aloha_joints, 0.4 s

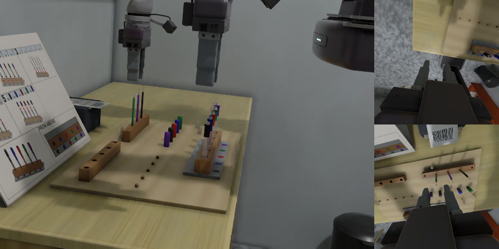R joints -10 62 12 58 0 49 9, 582 -94 176, -1 0 -100, 2 -100 0, 34. L joints 25 13 29 113 0 25 -24, 346 320 256, 0 0 -100, 1 -100 0, 34. Torso joints 841. Base. Camera 256 1071 369, 15 -96 -25, -98 -17 9
[0.431, 0.227, 0.512, 1.975, -0.001, 0.428, -0.424, 0.36, -0.179, 1.076, 0.202, 1.006, 0.004, 0.860, 0.161, 0.37, 0.841, 0.000, 0.000, 0.000]

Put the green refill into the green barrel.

[0.431, 0.229, 0.512, 1.973, -0.002, 0.430, -0.423, 0.36, -0.181, 1.099, 0.206, 0.994, 0.002, 0.843, 0.163, 0.37, 0.841, 0.000, 0.000, 0.001]
